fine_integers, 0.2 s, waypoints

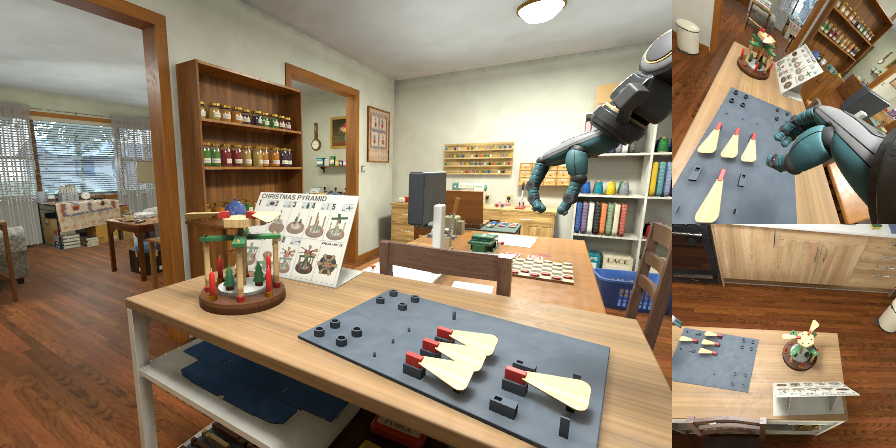R 498 -123 1136, 6 20 -98, 98 -21 1, 21, tips 12 23 105, 20 56 105, 5 57 106. Base. Camera 307 441 1190, 77 -62 -16, -63 -78 0
49768,-12295,113649,-23470,-18899,-2563,2138,1223,2255,10499,1959,5607,10530,519,5698,10562,0,0,0

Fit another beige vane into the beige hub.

49805,-12230,113612,-23465,-18897,-2558,2143,1238,2286,10500,1957,5564,10528,517,5655,10558,-409,-4283,1031
